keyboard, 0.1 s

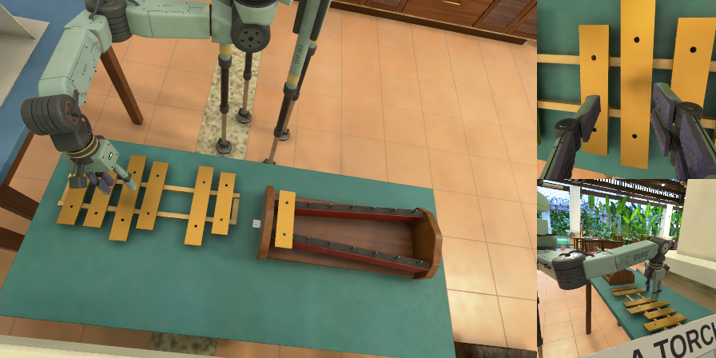R -286 732 287, 19 97 -15, -98 19 4, 52. Base. Camera 1592, 12 91 40, 99 -13 0

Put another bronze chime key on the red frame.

> f9
